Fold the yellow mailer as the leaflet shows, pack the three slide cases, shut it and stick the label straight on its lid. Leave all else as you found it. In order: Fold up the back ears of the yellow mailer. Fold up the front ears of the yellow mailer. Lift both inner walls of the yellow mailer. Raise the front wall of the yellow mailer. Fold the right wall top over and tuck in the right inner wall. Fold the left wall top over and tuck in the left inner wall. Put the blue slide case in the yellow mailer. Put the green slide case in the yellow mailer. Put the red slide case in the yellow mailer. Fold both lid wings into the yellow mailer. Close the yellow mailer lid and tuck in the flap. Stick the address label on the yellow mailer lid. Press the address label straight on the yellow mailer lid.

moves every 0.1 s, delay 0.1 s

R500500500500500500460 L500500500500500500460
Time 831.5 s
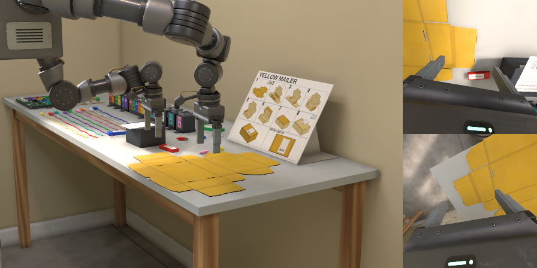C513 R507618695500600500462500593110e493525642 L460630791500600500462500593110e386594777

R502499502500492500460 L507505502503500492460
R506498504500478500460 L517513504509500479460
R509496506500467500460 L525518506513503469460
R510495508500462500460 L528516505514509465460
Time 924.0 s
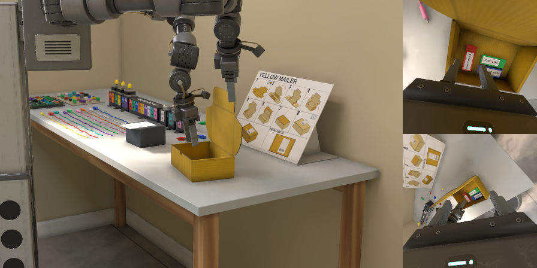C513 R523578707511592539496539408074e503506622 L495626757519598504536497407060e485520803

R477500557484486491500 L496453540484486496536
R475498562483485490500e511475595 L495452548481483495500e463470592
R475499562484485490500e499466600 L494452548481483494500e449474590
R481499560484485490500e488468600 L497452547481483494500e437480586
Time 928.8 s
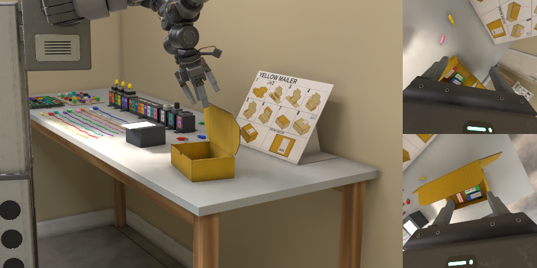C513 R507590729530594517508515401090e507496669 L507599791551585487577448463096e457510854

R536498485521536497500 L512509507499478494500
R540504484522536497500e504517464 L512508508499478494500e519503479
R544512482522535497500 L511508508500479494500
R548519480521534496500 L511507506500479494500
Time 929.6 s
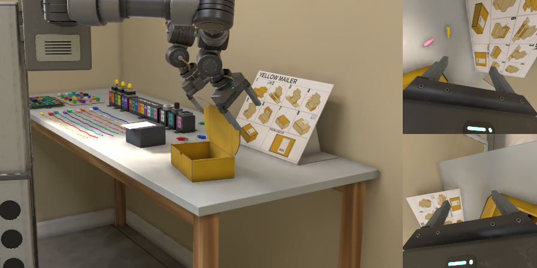C513 R542602714559578523437562453096e509519642 L516605796562576518577436508096e472515836

R519514493507511498500e499515491 L502502503499492498500
R506504498 L500501501
R500500500
hold
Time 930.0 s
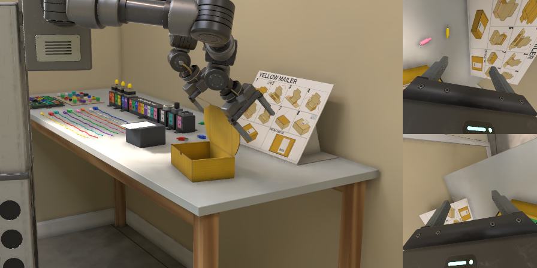C513 R547606712562575522434565464096e508523640 L517606797562575522575435514096e474516832

hold
hold
hold
hold
R499499500 L500499499
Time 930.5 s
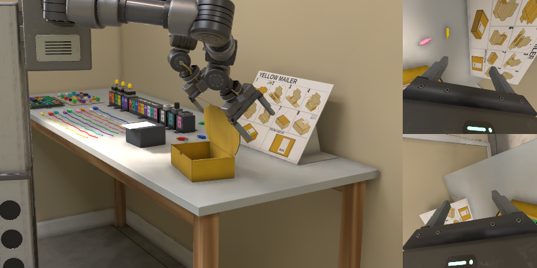C513 R548606712562575522434565463096e508523640 L517606797562576522575435514096e474516832

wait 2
R500500500
hold
R498500504 L500500497
R495500511500499500500 L501501491
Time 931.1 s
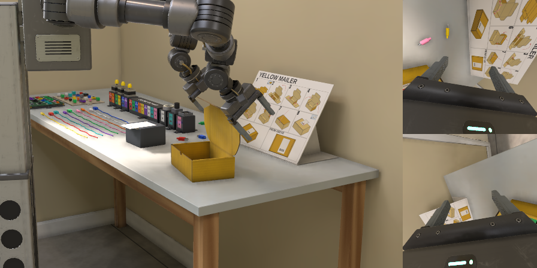C513 R547606712562575522434565463096e508523640 L517606797562576522575435514096e475516832

R494500514 L502501487500499500500
R496500512 L503500488
R496500507 L501500491
R494500504 L497500493
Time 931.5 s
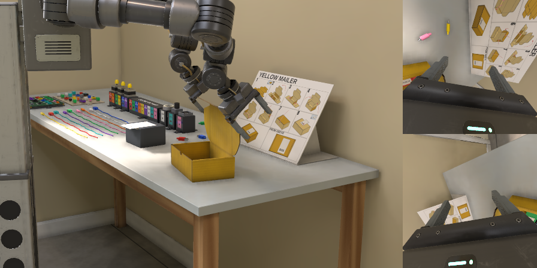C513 R546606717562575523434565463096e509523644 L518606792562576523575435514096e477516826

R489500502 L493500492e507495487
R485500502 L489501489e510490478
R482500502 L487501486e512489472
R479501504 L486501483e514488465
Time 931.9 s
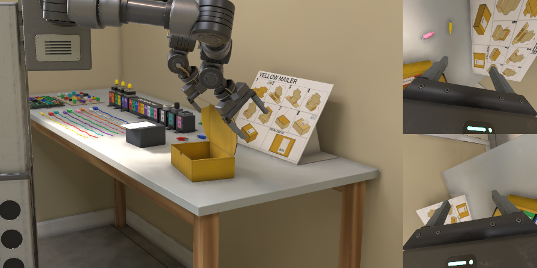C513 R542606716562575522435565461097e509524645 L514606790561576523575435513096e481513820

R478501506 L488501481e512487460
R479501509 L490501480e513488455
R480501511 L492501479e510491457
R481501514 L495501478e507500466
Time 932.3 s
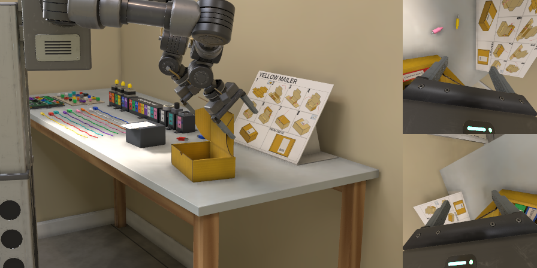C513 R533606718562575522434565462096e509525650 L509606783561576523575435514096e485508803

R484500516 L498501478e505508476
R485500520 L501500478
R489500519501496501500 L503500481499505499500
R493500513503487501500e498500480 L503500487498513498500
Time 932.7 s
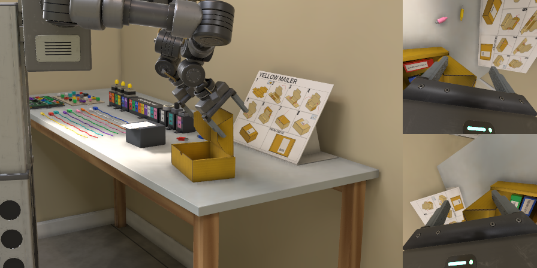C513 R527606725562575523434565462097e509526658 L509606774562576522575435514096e487511796

R496500507505481500500 L502500491497519497500
R497499505506478500500 L501500493496521497500
R497499505504479501500 L501500494496521499500
R497499506503479503500 L502500497496520501500
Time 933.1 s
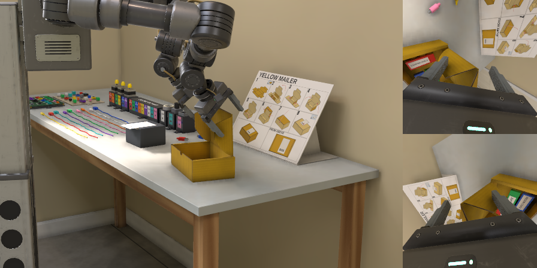C513 R526606728553574541445567450097e508527641 L510606770567574503574433497096e482513817

R497500508501480504500 L502500497496520502500e469506564
R497500507501480505500 L502500496496520503500
R497500505500480505500e497501488 L502499493497520503500
R497501504500480505500e496509489 L501500492497520504500
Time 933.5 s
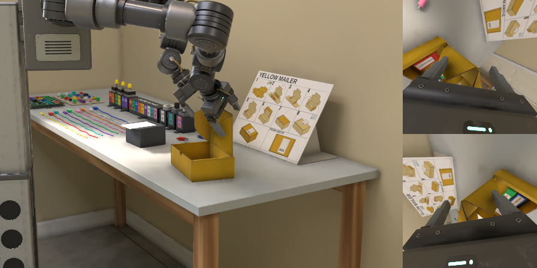C513 R525606731535576555457565437097e506526634 L510607769562576482574435480096e471514837

R496502505502475508500e495516490 L500502491493526506500e473513535
R494503506504467513500e495523496 L500502490488534508500e465526540
R493502506506461517500e498525512 L499502492483540509500e472526531
R493501506509463519500e501522527 L498500495481537508500e484518513
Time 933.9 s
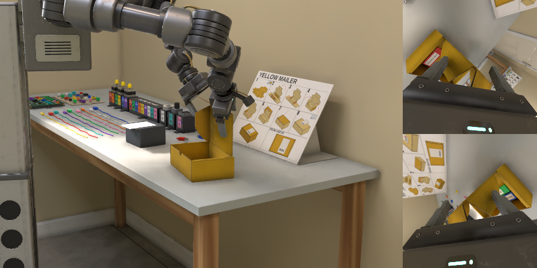C513 R523607732500577564477562425097e505534633 L510607765541577452567438458096e461521850

R493500503511468520500e505512542 L498499496479533506500e496516502
R494499501512472519500 L497498495478528506500e504517493
R496498500509481513497 L496498497484519504500
R498498501504492506509 L497499498493509502500
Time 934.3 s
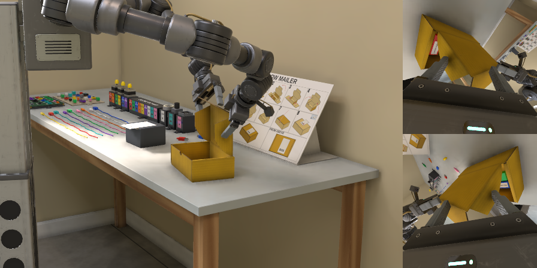C513 R521607733454561565492570429097e507536651 L510607764507561421552430451096e461527849

R497498502501498501500
R497499501
hold
hold
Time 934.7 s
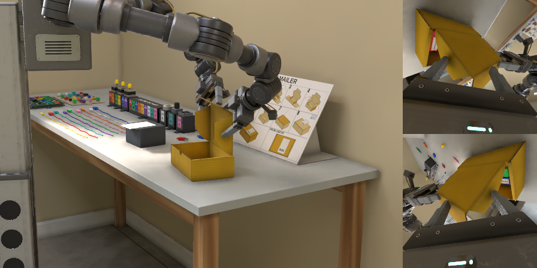C513 R520606733450558564493571430096e507536653 L509607764503559419550429450096e461527848

hold
hold
hold
hold
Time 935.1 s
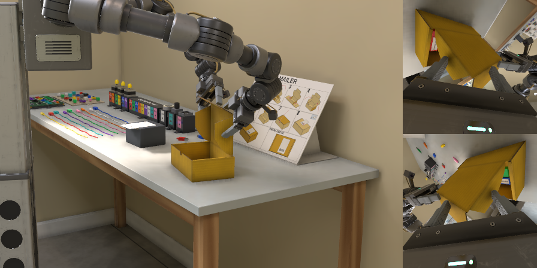C513 R521607733450558564493571430096e507536653 L510607764503559419550429450096e461527848

R495502501499500497500 L496501496501501500500
R492504500498499492500 L493503494504502498500
R487505498500499486500 L488505492506502492500
R482507495504500481500 L483506491508501484500
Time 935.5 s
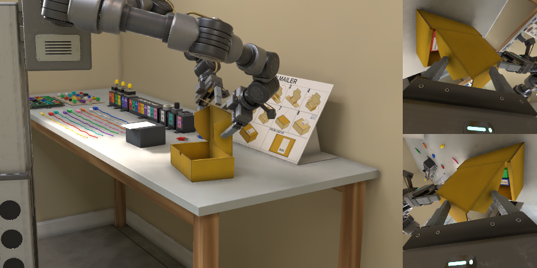C513 R519607733454563563499570429096e507536647 L508607763503562421548430447096e462526848

R478510493507500477500 L479509490508500477500
R476513492508500473500 L477511490509500473500
R477516493509501472500 L477515491510500472500
R479518493510501473500 L479517492509500473500e486524507
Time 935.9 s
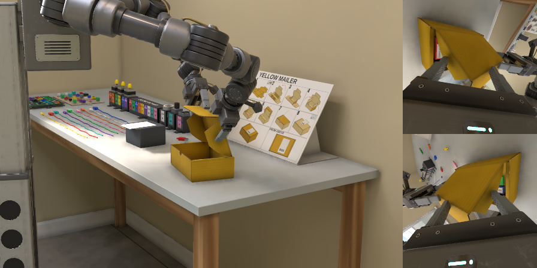C513 R511611730476569569524573436096e501542627 L500611760523567429523425438096e456529853

R483517494509500476500 L483517494508500476500
R487515496507500481500 L487514496506500481500
R492509499504500489500 L493509497503500489500
L497504498501500496500
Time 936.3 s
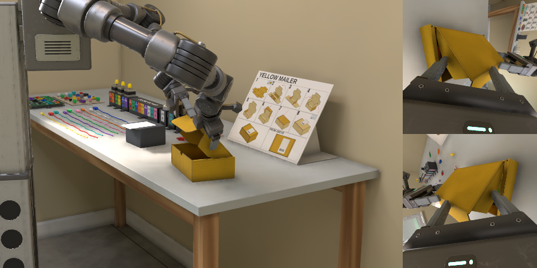C513 R505617728497565576546569443096e494550617 L494617758544563436500429430096e451539855

L500500499
hold
hold
L498485506e491493510
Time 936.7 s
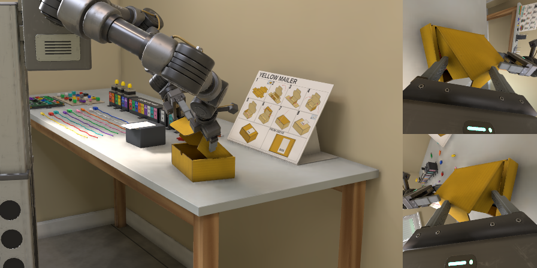C513 R505617728498565576547568444096e493550617 L493617758545563436499429429096e451539855

L500470513500501500490e486482517
L518467518501504500486
L538478518503508501500
L551493506505512502500
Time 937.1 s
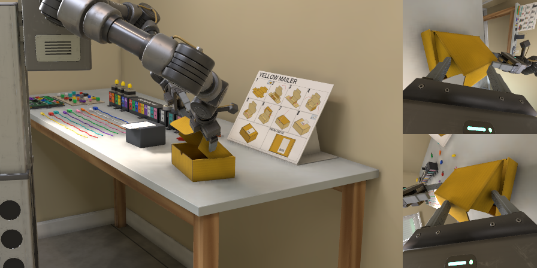C513 R504617728498564577547568444096e493550617 L497608763543563436496430429082e450530858

L552507488506514502500
L542520468507515502500
L531527456507515502500e548504443
R500501499 L524530451507516501500
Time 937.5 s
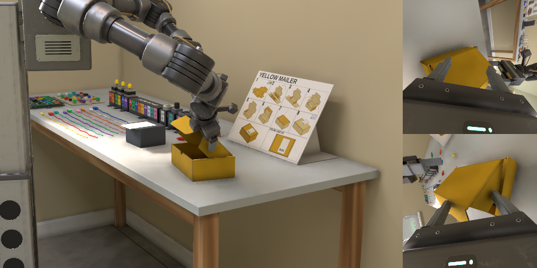C513 R504617728497564577547569444096e494550617 L516612756528570434483436425082e467528841

L522531452507515501500
L513532461505511501500
L504530472504507500500
L499519486502504500500
